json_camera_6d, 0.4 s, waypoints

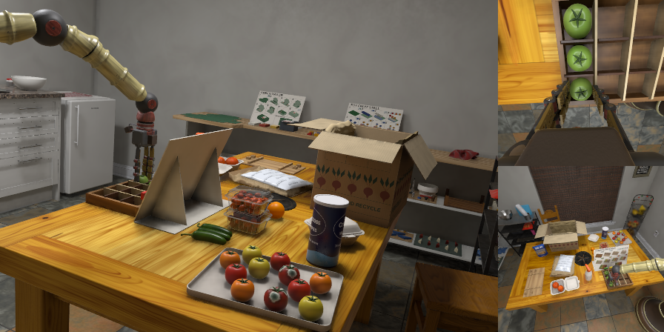R -410 35 1720, -11 97 21, -42 15 -90, 48. Base. Camera 1302, 11 -97 -22
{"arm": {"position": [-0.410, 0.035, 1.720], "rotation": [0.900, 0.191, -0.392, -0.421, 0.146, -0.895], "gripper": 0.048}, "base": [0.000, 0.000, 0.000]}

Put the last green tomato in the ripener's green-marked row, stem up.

{"arm": {"position": [-0.410, 0.035, 1.721], "rotation": [0.900, 0.191, -0.392, -0.421, 0.148, -0.895], "gripper": 0.063}, "base": [0.000, 0.000, 0.000]}
